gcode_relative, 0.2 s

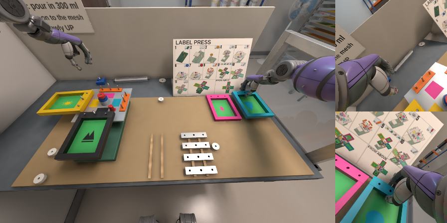R 644 -459 53, 0 0 -100, 100 1 0, 24, tips 15 28 124, 23 67 125, 7 67 125, -10 42 56. L 660 338 230, 0 0 -100, -96 26 0, 38, tips 15 -20 125, 24 -74 125, 6 -74 126, -10 -41 66. Base. Head -3 50. Camera 177 -4 464, 65 -3 -76, -4 -100 0

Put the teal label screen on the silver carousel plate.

T1 G91 G1 X-4.6 Y31.5 Z14.4 A-0.3 B-0.2 C4.3 S9.5
T2 G91 G1 X0.0 Y0.0 Z0.0 A0.0 B0.0 C0.0 S38.5
